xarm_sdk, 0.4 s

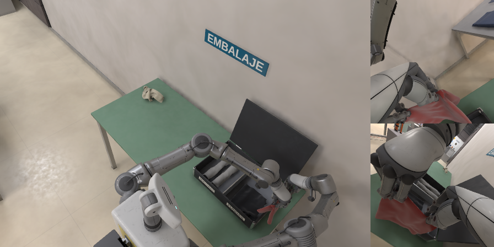R 748 -272 303, 3 0 -100, 1 100 0, 0, tips 17 42 135, 29 52 135, 8 56 136, -11 51 131. L 632 -271 304, 7 0 -100, 1 100 0, 0, tips 17 -40 136, 22 -54 135, 9 -55 137, -11 -51 132. Base. Camera -155 -364 1603, 48 47 -75, 72 -70 2
right.set_servo_cartesian([748.5, -272.2, 303.2, -180.0, 1.8, 179.5])
right.set_gripper_position(0)
right.move_thumb(17.0, 41.6, 135.2)
right.move_index(29.0, 52.3, 135.1)
right.move_middle(8.1, 56.3, 136.4)
right.move_ring(-11.3, 51.4, 131.4)
left.set_servo_cartesian([632.1, -270.6, 304.0, -179.9, 4.2, 179.6])
left.set_gripper_position(0)
left.move_thumb(16.7, -40.0, 135.5)
left.move_index(21.8, -53.9, 135.5)
left.move_middle(9.4, -55.1, 137.2)
left.move_ring(-11.4, -51.3, 131.6)
base.move(0.0, 0.0, 0.0)

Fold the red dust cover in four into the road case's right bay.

right.set_servo_cartesian([748.8, -273.2, 297.7, -180.0, 1.8, 179.5])
right.move_thumb(20.8, 73.8, 120.3)
right.move_index(20.3, 36.8, 127.8)
right.move_middle(6.0, 44.4, 130.3)
right.move_ring(-11.3, 52.0, 131.3)
left.set_servo_cartesian([632.1, -272.0, 297.4, -180.0, 4.3, 179.6])
left.move_thumb(20.7, -73.9, 121.3)
left.move_index(20.4, -36.1, 127.6)
left.move_middle(6.0, -42.4, 130.4)
left.move_ring(-11.4, -51.9, 131.5)
base.move(0.0, -0.2, 0.0)
